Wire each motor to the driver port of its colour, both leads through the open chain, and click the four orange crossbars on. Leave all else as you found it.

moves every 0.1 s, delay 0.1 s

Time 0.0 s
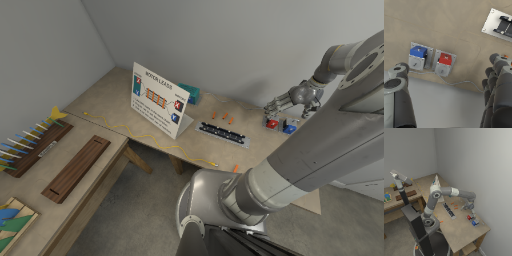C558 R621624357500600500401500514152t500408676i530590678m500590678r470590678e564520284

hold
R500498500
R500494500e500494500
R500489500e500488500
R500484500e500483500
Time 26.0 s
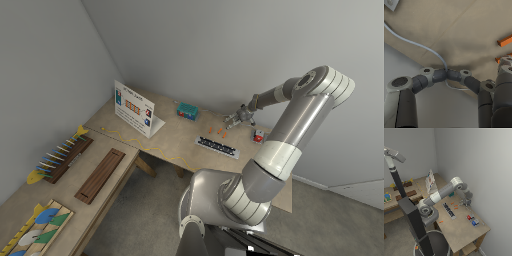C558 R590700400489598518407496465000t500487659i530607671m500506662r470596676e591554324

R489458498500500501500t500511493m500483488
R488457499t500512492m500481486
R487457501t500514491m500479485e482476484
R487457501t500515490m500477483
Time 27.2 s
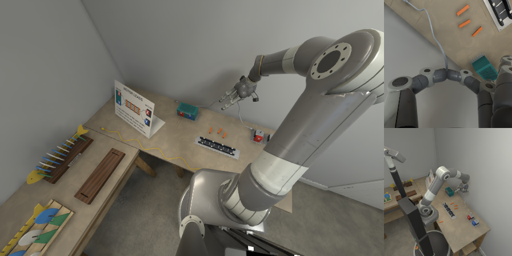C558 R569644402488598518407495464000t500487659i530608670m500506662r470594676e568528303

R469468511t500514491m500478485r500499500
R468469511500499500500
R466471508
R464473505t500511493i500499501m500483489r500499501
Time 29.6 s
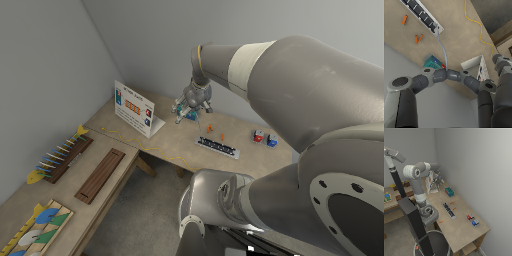C558 R502617353488598515408495460000t500487659i530595677m500506662r470594677e536516253

R499500499t500512492i500498501m500481487r500498500
Rt500509494i500497501m500487491
R500500500499500500500i500498500r500499500
Ri500500499r500501500
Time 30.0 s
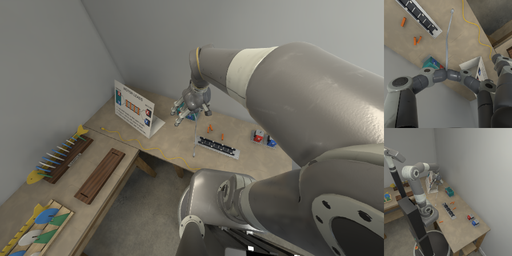C558 R502617352488598514408495460000t500487659i530593677m500506662r470592677e536516253

hold
Ri500502499r500501500
hold
hold
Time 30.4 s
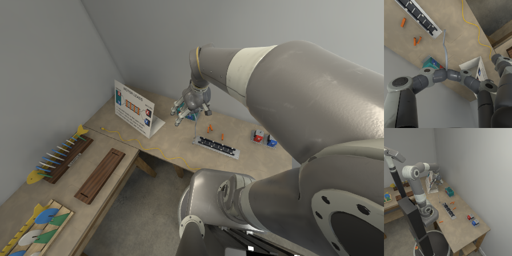C558 R502617352488598514408495460000t500487659i530593676m500506662r470594677e536516253

hold
hold
hold
hold
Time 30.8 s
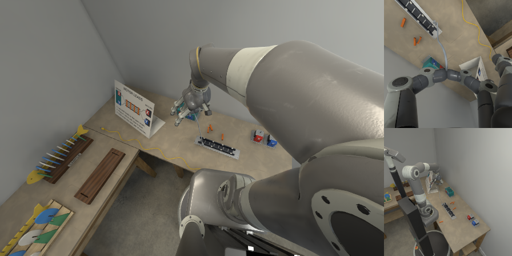C558 R502617352488598514408495460000t500487659i530594676m500506662r470594677e536516253

hold
hold
hold
hold
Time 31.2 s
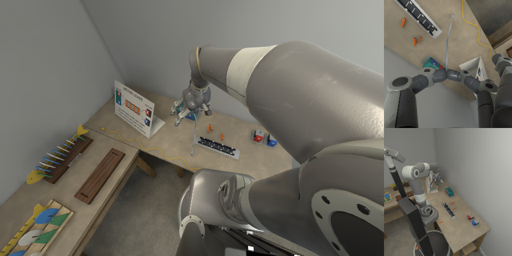C558 R502617352488598514408495460000t500487659i530594676m500506662r470594677e536516253

hold
hold
hold
hold
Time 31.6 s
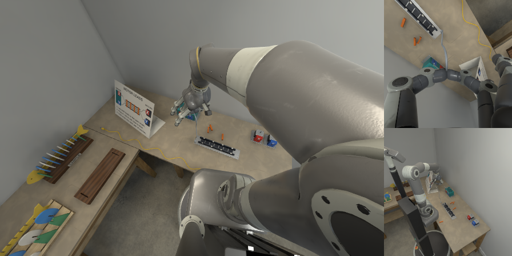C558 R502617352488598514408495460000t500487659i530594676m500506662r470594677e536516253

hold
hold
hold
hold
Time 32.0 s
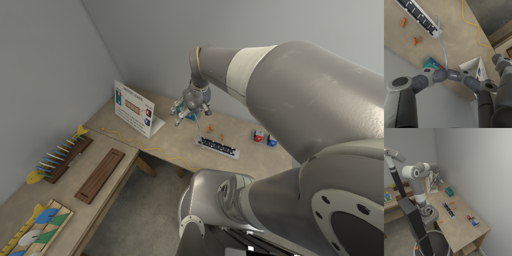C558 R502617352488598514408495460000t500487659i530594676m500506662r470594677e536516253

hold
hold
hold
hold
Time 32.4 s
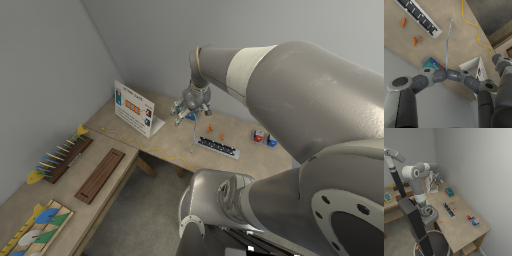C558 R502617352488598514408495460000t500487659i530594676m500506662r470594677e536516253

hold
hold
hold
hold
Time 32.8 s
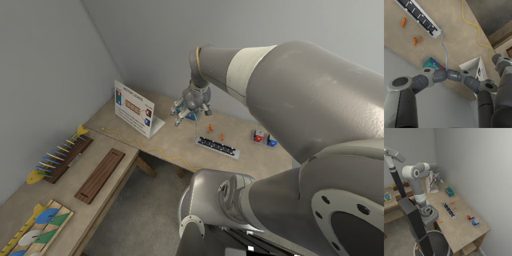C558 R502617352488598514408495460000t500487659i530594676m500506662r470594677e536516253

hold
hold
hold
hold
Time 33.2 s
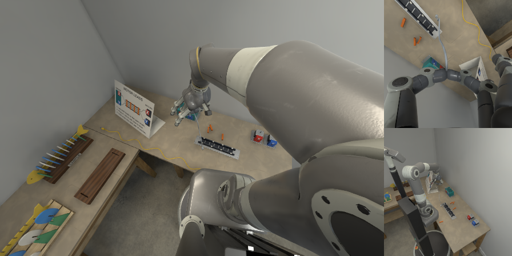C558 R502617352488598514408495460000t500487659i530594676m500506662r470594677e536516253

hold
hold
hold
hold
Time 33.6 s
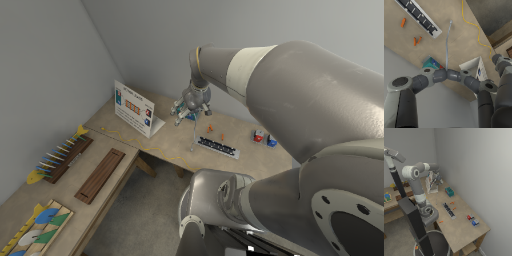C558 R502617352488598514408495460000t500487659i530594676m500506662r470594677e536516253

hold
hold
hold
hold
